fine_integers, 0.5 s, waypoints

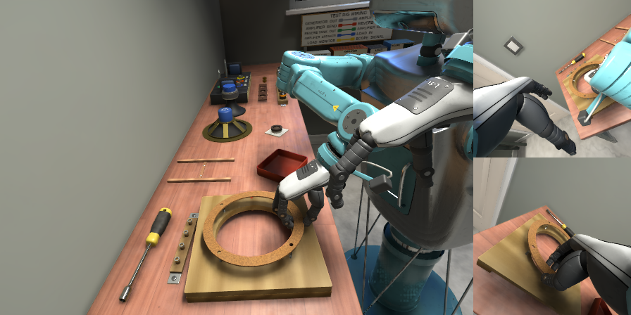R 452 167 914, 0 0 -100, 98 -18 0, 16, tips 16 31 124, 21 62 125, 4 61 125. L 390 291 1090, 0 0 -100, -100 0 0, 96, tips 15 12 123, 21 -106 124, 4 -106 125. Base. Camera 575 529 1310, -3 -85 -53, -99 10 -10
45204,16732,91431,24091,20148,64,1585,1585,3105,12378,2054,6234,12513,415,6145,12489,38995,29135,108990,22217,-22211,12,9600,1517,1200,12309,2119,-10567,12424,411,-10620,12529,0,0,0

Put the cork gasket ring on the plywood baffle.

45211,16710,89619,24115,19637,-73,109,1530,3703,12245,2107,5819,12405,421,6006,12424,38996,29133,108987,22217,-22210,10,9600,1517,1200,12309,2119,-10567,12424,411,-10620,12530,-12,-65,-2
